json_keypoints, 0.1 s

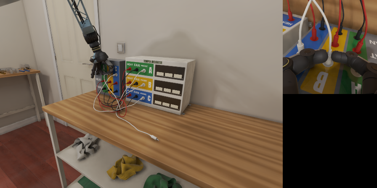R 787 429 1008, 26 -23 -94, -9 96 -27, 5, tips 0 -16 158, 30 126 155, 0 12 159, -30 128 153. Camera 39 -326 1222, 81 49 -33, 53 -85 3
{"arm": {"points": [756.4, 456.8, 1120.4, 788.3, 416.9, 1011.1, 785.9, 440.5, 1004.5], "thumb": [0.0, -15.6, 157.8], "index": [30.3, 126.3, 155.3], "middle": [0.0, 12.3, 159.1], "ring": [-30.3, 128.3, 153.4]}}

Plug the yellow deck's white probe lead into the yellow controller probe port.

{"arm": {"points": [758.2, 456.9, 1120.1, 790.1, 419.4, 1010.2, 788.1, 438.5, 1004.9], "thumb": [0.0, -10.6, 154.8], "index": [30.3, 126.7, 155.1], "middle": [0.0, 3.3, 154.1], "ring": [-30.3, 129.3, 153.4]}}
